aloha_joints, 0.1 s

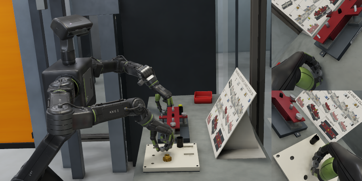R joints 90 78 -95 122 70 -51 29, 444 -286 49, 0 1 -100, 93 36 1, 17, tips 15 31 124, 23 62 125, 6 62 125, -10 43 56, -22 42 51. L joints 66 68 -72 127 56 -64 43, 435 222 25, -2 1 -100, -94 33 2, 16, tips 15 -31 124, 24 -63 125, 5 -62 125, -10 -43 56, -22 -42 51. Torso joints 392. Base. Camera 525 -1689 703, -12 95 -28, 99 10 -7
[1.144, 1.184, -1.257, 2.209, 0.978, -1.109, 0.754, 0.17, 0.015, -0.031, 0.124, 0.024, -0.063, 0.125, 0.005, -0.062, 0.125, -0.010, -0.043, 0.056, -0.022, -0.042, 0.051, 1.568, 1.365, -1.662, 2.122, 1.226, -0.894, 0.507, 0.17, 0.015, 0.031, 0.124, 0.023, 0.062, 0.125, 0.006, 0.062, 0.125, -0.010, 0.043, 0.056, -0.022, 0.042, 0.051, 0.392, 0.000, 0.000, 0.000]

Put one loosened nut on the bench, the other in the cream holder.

[1.131, 1.184, -1.262, 2.208, 0.963, -1.098, 0.759, 0.01, 0.017, -0.049, 0.118, 0.023, -0.053, 0.122, 0.005, -0.054, 0.122, -0.010, -0.044, 0.056, -0.022, -0.042, 0.050, 1.541, 1.363, -1.673, 2.127, 1.172, -0.872, 0.541, 0.02, 0.017, 0.045, 0.120, 0.022, 0.054, 0.123, 0.006, 0.056, 0.123, -0.011, 0.044, 0.055, -0.022, 0.042, 0.051, 0.392, 0.000, 0.000, 0.000]
